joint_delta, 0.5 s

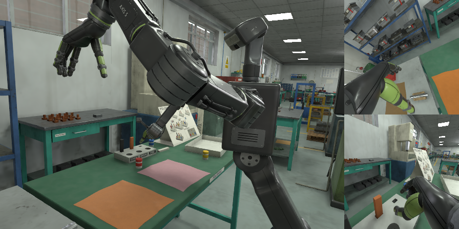R joints 93 22 -135 87 -138 93 -1, 599 -294 102, 63 -27 -73, 0 -94 34, 25, tips 15 19 124, 15 74 126, 6 43 74, -10 40 66, -22 39 60. L joints 123 66 -78 91 88 -98 25, 464 385 477, 0 0 -100, -100 0 0, 96, tips 15 12 123, 21 -106 124, 4 -106 125, -13 -107 122, -28 -104 102. Torso joints 459. Base. Camera 46 900 472, 30 -94 -16, -95 -31 5

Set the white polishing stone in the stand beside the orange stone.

R528585508569472457268499t500500500i500500499m500500500r500500500l500500500 L503496501494500496498500 T497 B500500500
